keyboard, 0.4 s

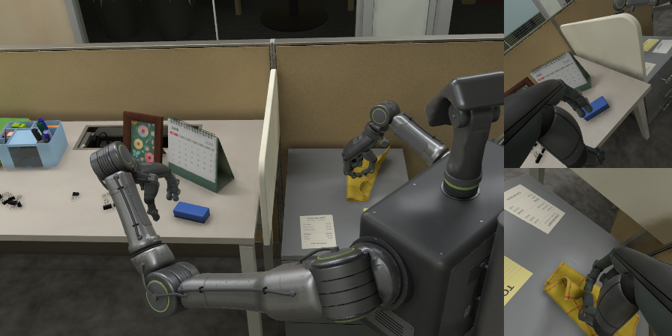R 283 1260 1566, 22 97 -4, -97 22 13, 0, tips 21 45 128, 25 61 130, 8 54 75, -12 51 67, -26 49 60. L -301 1015 1184, 7 100 -4, -40 -1 -92, 66, tips 18 -13 148, 28 -97 149, 8 -97 149, -12 -48 79, -25 -47 71. Camera 1307, -4 61 79, 100 7 0

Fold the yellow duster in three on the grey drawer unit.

R> a26 f21 s26 l1 L> s1
